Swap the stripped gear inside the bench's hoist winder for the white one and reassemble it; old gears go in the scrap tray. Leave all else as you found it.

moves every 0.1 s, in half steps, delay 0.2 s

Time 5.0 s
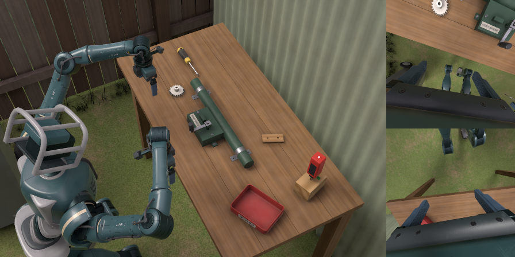C553 R460873489500600500448500585110e460832415 L442860585500600500552499414110e368821580

hold
R500496500 L500496500
R500488500e500488500 L500488500e500488500
R500478500e500476500 L500478500e500476500
R500468500e500466500 L500468500e499466502
R500460500e500460500 L500460500e500460500
R500450500e499456502 L500450500e501456498
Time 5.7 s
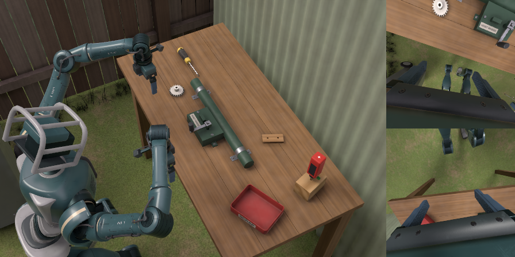C553 R460869489500600501448500585110e460829415 L442857585500600500552499414110e368818580

R498448499e499456502 L500448500e502456497
R500454500e500458500 L500454500e501458498
R500460500e500458500 L500460500e500458500
R500460500e500458500 L500460500e499458502
R500458500e500458500 L500458500e500458500
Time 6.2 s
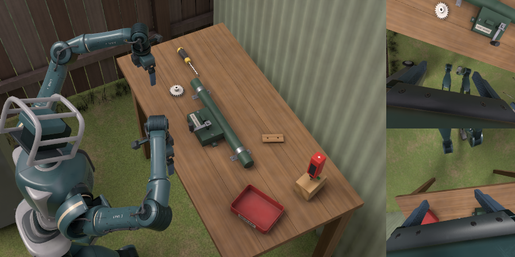C553 R460856489500600501448500585110e460818415 L442844585500600500552499414110e368807579

R500458500e500458500 L500458500e500460500
R500458500e500458500 L500458500e500458500
R500456500e500458500 L500456500e500458500
R500460500e500460500 L500460500e500458500
R500462500e500460500 L500462500e500460500
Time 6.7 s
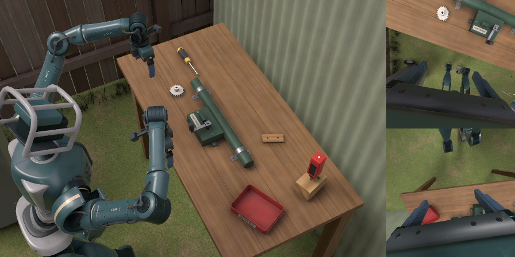C553 R460844489500600500448500585110e460806415 L442832585500600500552499414110e368796579

R500462500e500460500 L500462500e500460500
R500458500e500458500 L500458500e500460500
R500458500e500458500 L500458500e500460500
R500462500e500460500 L500462500e500460500
R500464500e502462501 L500464500e499460502
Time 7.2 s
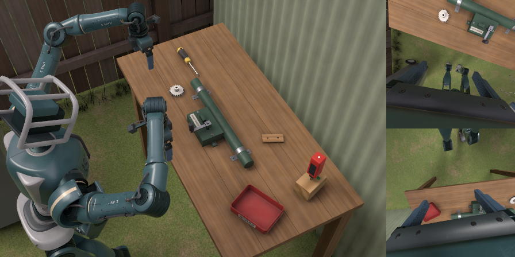C553 R460833489500600501448500585110e460795415 L442821585501600500552499414110e368784579

R500462500e502460501 L500462500e499460502
R500466500e501460498 L500466500e498460503
R500476500e501468498 L500476500e498466503
R500488500e501484498 L500488500e499482502
hold
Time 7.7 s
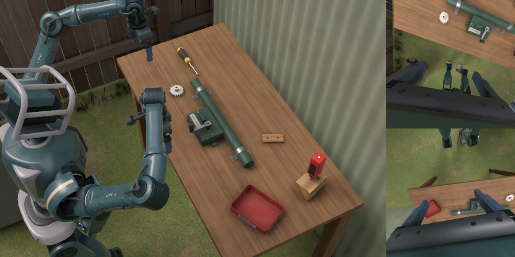C553 R460823489500600501448500585110e460784415 L442811585501600500552499414110e368773580

hold
hold
hold
hold
B503499502
B511496508
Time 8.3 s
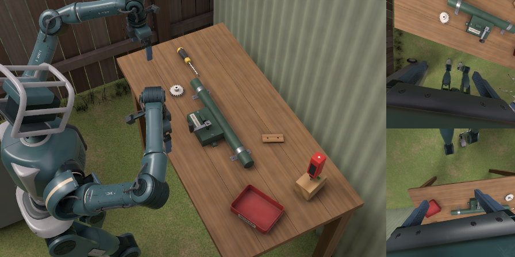C553 R460823489500600501448500585110e460782415 L442810584500600500552499414110e368771580

B524492516
B536487524
B546484530
B553482536
B558481539
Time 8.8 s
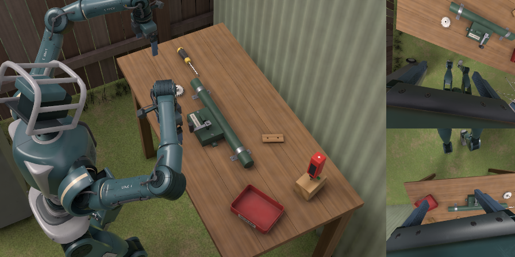C553 R471822497500600501443500582110e472782421 L447810592501600500556499417110e373771582

B560480541
B558481539
R500500500 B554482536
B548484532
B538487526
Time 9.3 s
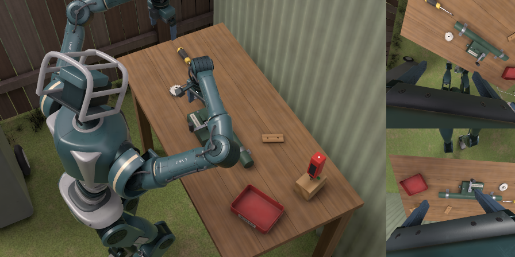C553 R499823522500600500432500573110e510782447 L462810612500600500568499427110e389771592

B527491519
B515495511
hold
hold
hold
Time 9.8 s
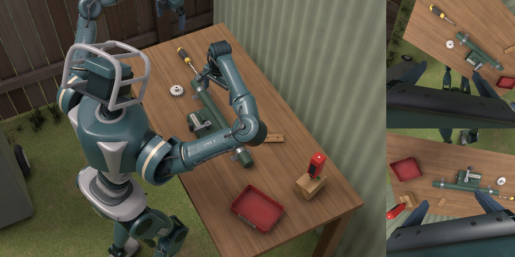C553 R512823537500600500427500568110e532782465 L468810624500600500573499432110e398771599

hold
hold
hold
hold
R524506488500510500460 L510520480500502500460
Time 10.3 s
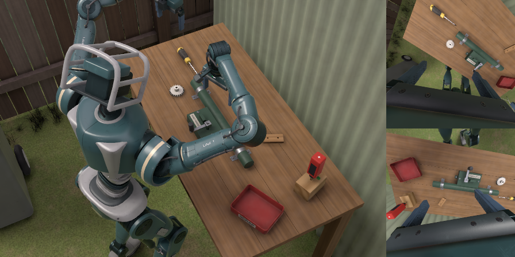C553 R511823536500600500427500568110e531782465 L467810623501600500573499432110e397771598

R551514475500522500460 L523544459500506500460
R572522464500534500460 L535562443500510500460
R584526458500544500466e511528448 L539572434500512500460
R589526457500548500500e508528449 L538576431500512500460
R589526457500548500500e506528455 L538576431500512500462
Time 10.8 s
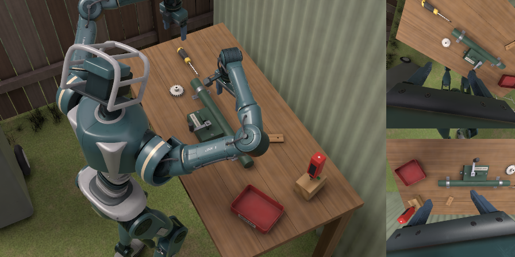C553 R523826531500600500441500581087e534786459 L473820614501600500569499428082e398772599

R591526455498548499500 L540576430500512500500
R591526455498548499500 L540576430500512500500e544510491
R591526455498548499500 L540576430500512500500e550512487
R589526457501548498500 L538576431500512500500e554516485
R589526457501546498500 L540576433498512499500e556522485
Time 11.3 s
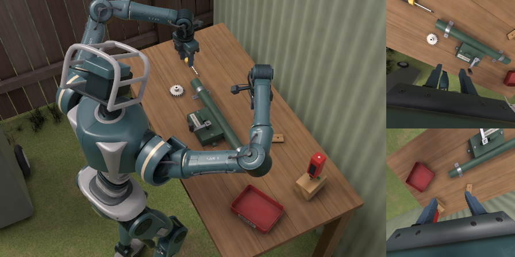C553 R548833519499600500483500599066e535794447 L483841595500600500561500420040e408774598

R589526457498546499500 L538574431498512499500e560526482
R589526457498548499500 L540574430500512500500e561528478
R589526457498548499500 L540576433500512500500e565532473
R591526455498548499500 L540578433500514500500e564538470
R589524457501548498500 L538576436500512500500e561540468
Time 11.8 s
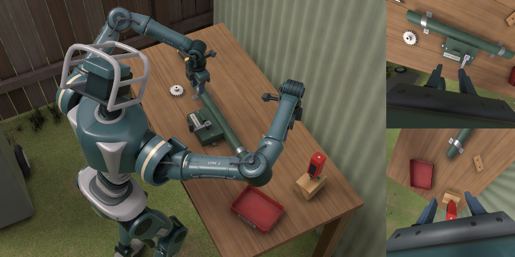C553 R572840507500600500528500596066e536800442 L494862575500600500551500414040e424780593

R588526458501548498500 L529572447498510499500
R584526460500546497500 L520564463498508499500
R568526468500538497500 L512550481
R551524478498526499500 L505536494
R526522489500512500500 L500518500
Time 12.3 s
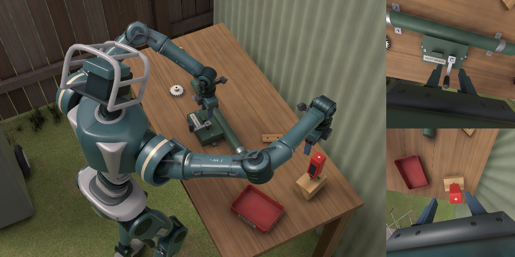C553 R596848495500600500567500574066e538802447 L502881561500600500543500410040e439791586

R508518499
R500510500
hold
hold
hold
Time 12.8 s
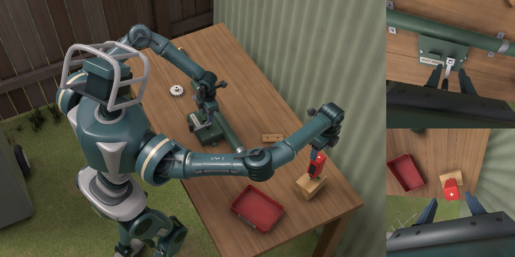C553 R601852493499600500573500568066e540804450 L502885561500600500543500410040e440794586

hold
R503534502498502499500 L503528502504500495500
R505568504 L505552504507498490500e509526504
R504578501500500500500 L504558501e511538508
R500568500 L504548501e508538509
R498556499 L502534501e506532509
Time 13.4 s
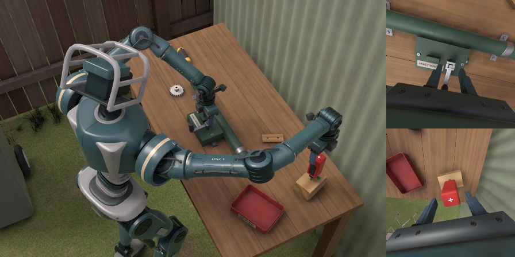C553 R601862493500600499574500568066e540807450 L503892561504600503543501410040e441797586

R500548500 L498522499e504526508
R500536500 L500510500
R500524500 L500504500
R500510500
hold
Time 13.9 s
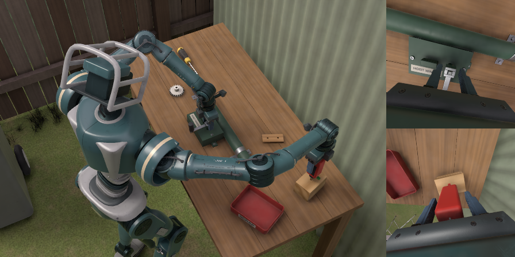C553 R601875493500600500573500568066e541812449 L503899562504600503544501410040e443804588

hold
hold
R500500500500500500460 L500500500500500500460
R500500500500500500460
R500500500500500500460
R500500500500500500460
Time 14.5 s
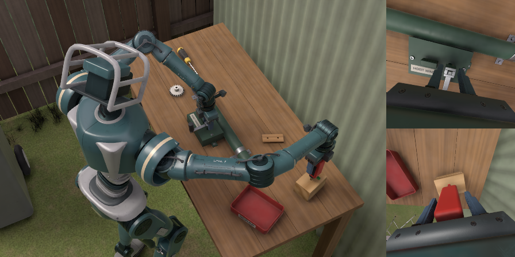C553 R601876493500600500573500568061e541812449 L503899561504600503544501410031e443804588

R500500500500500500460
R500500500500500500490
R500490500500500500490 L501492498
R500474500500500500490 L501480498
R500452500 L501466498
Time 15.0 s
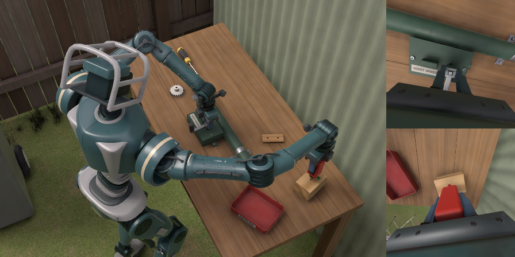C553 R601875493500600500573500568042e541812449 L503899562504600503544501410024e443804588

R500434500 L501452498
R500420500 L488456516
R502410501 L465472547
R482418514 L446492569500500500500
R448442533 L439506579e442486551
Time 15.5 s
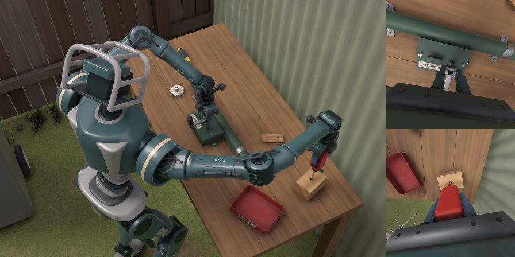C553 R601860493500600500573500568042e540808449 L501890564504600503543501410024e440799590

R424468548 L438516581500502500500e441492549
R412488554 L438520581e436502550
R407498558 L438522581500500500500e428522556
R406502560 L439522582e420536560
R404504558 L438522584500500500500e418538554
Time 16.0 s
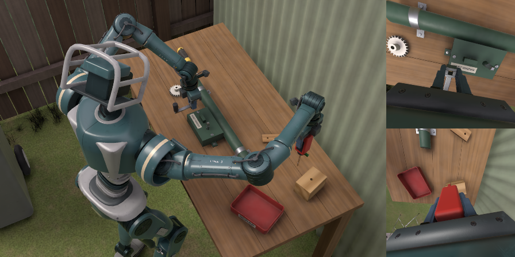C553 R585849504501600500573500568042e538804446 L485893585505600503543500410024e424797603

R404504558 L436522582e417540545
R404504558 L438522581e418536536
R405502561 L439520582501500498500e419538529
R406504560 L439520582e418540524
R407504558 L438522581500500500500e426532515
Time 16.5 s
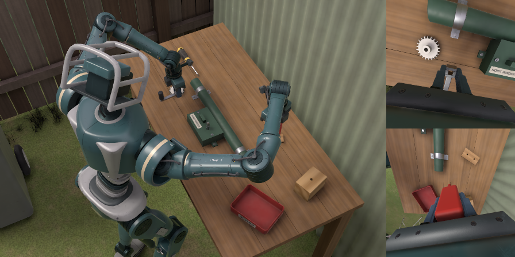C553 R559850520501600500573500568042e538801447 L468899608506600503543500410024e402807617

R406502560502500501500 L439522582
R406502560 L439524582500500500500e438536506
R407502558 L445528574
R407504558 L453536560
R407506558 L471536539
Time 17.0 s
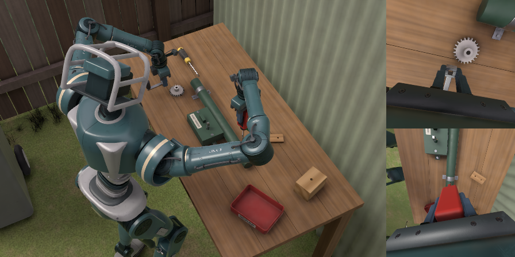C553 R534852536500600500573500568042e538796459 L451906630506600503543500410024e382816621

R408506556e484476575 L488534516
R419514549e480480570 L498526503
R436524540e486494559 L501520498
R459534525e492506544 L501510498
R484534511e499508522
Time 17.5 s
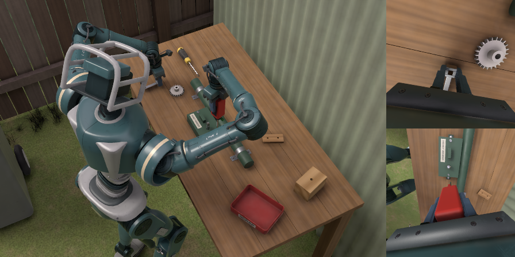C553 R510855550500600500573500568042e535790479 L445915637506600503543500409024e378822621

R496526502
R501510498
hold
hold
R500498500
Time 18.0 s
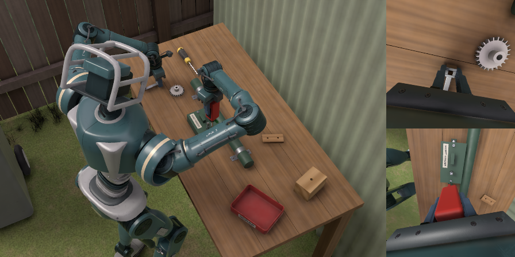C553 R506862553500600500573500568042e534792485 L445915637506600503543500409024e379823621

R499502502
R499510502
R500516503
R502514501
R500512500
R498514499
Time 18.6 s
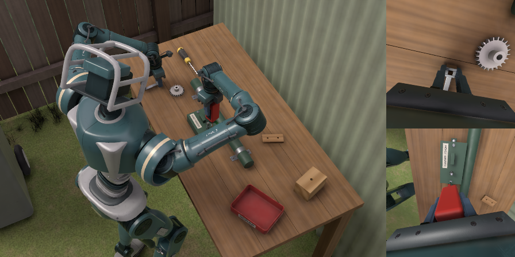C553 R506864553500600500573500568042e535793485 L445915637506600503543500409024e379823621

R498514499
hold
hold
R501514498
hold
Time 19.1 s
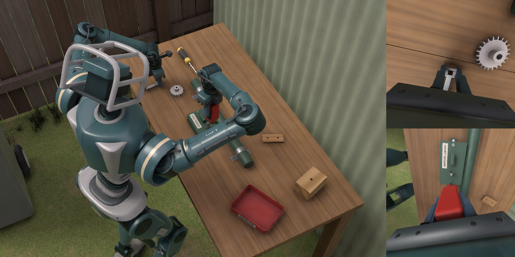C553 R506865553501600500573499568042e535794486 L445915637506600503543500409024e379822621

hold
hold
hold
hold
hold
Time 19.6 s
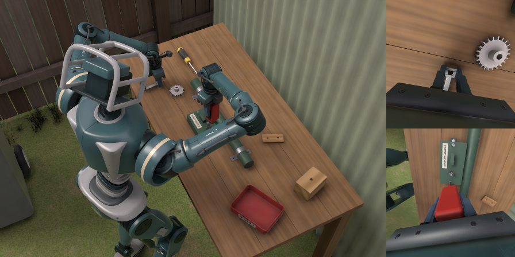C553 R506865553500600500573500568042e535794486 L445915637506600503543500409024e379823621

R501516498
hold
R501516498
hold
R501516498
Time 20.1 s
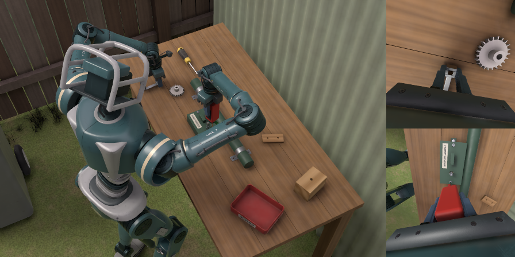C553 R506865553500600500573500568042e535794486 L445915637506600503543500409024e379823621

hold
hold
hold
R501516498
hold
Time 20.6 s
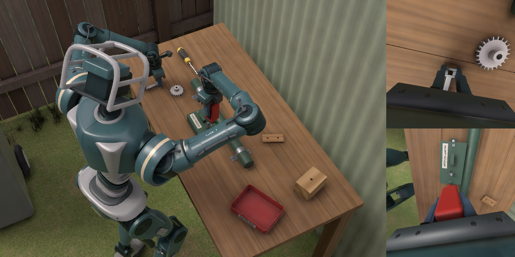C553 R506864553500600500573500568042e535794486 L445915637506600503543500409024e379823621

hold
hold
hold
hold
R501518498
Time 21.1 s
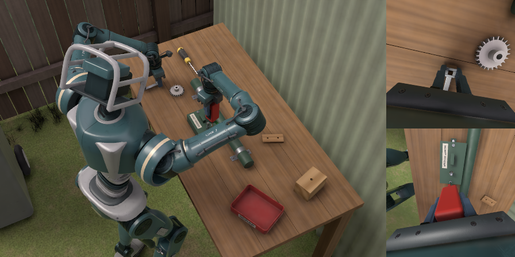C553 R506864553500600500573500568042e535793486 L445915637506600503543500409024e379823621

hold
hold
R501514498
hold
hold
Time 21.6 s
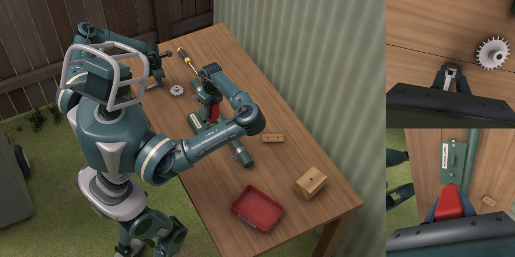C553 R506864553500600500573500568042e535794486 L445915637506600503543500409024e379823621

hold
hold
hold
hold
hold
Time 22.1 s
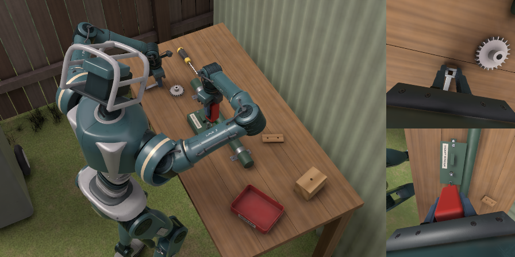C553 R506864553500600500573500568042e535794486 L445915637506600503543500409024e379823621

hold
hold
hold
hold
hold
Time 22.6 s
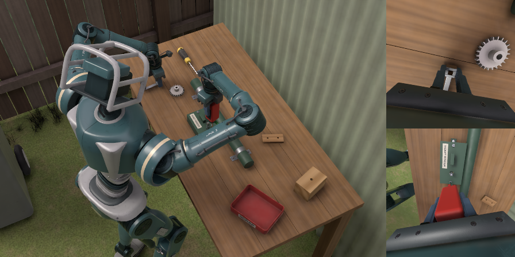C553 R506864553500600500573500568042e535794486 L445915637506600503543500409024e379823621

R501494498
R502474504
R509464532
R512468561
R494482588
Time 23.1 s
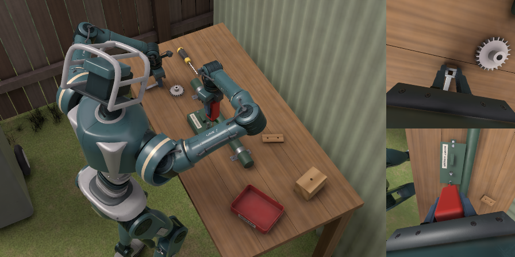C553 R507861554500600500573500568042e535793485 L446915637506600503543500409024e379823621

R471492600e456500592
R448498596e445498594
R437500585
R438508561
R449516532
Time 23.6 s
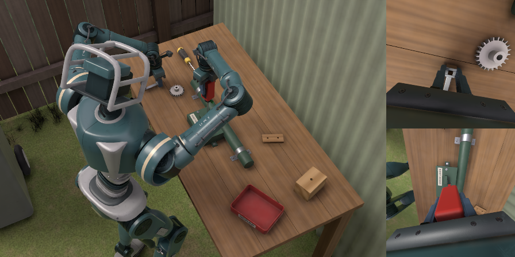C553 R500858578500600499573501568042e525793505 L445915637506600503543500410024e379823621

R472516511
R490514503
hold
hold
hold
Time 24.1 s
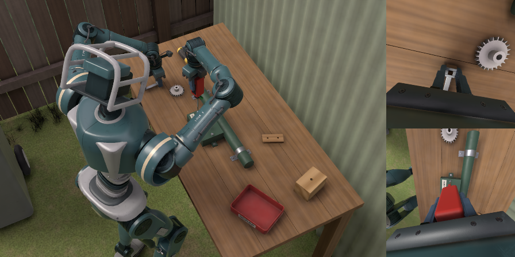C553 R491862584500600500573500568042e518795515 L446915637506600503543500409024e379823621

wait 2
R500506497
R500514497
R500516497
R500514500
R500514500
